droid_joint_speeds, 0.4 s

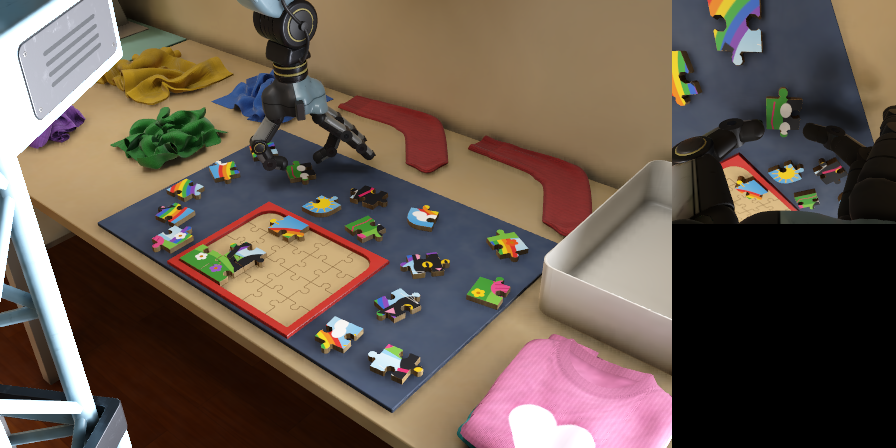R joints -8 86 -25 72 49 32 27, 797 -100 797, 1 -2 -100, 42 -91 3, 47, tips 0 -37 158, 30 124 157, 0 34 160, -30 124 157. Torso joints 809. Camera -423 -435 1520, 81 18 -56, 19 -98 -4

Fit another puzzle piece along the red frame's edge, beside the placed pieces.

[0.01, 0.07, 0.01, -0.08, 0.00, 0.00, 0.02, 0.74, 0.000, 0.011, 0.000, 0.000, 0.000, 0.000, 0.000, -0.013, 0.000, 0.000, 0.000, 0.000, 0.000]
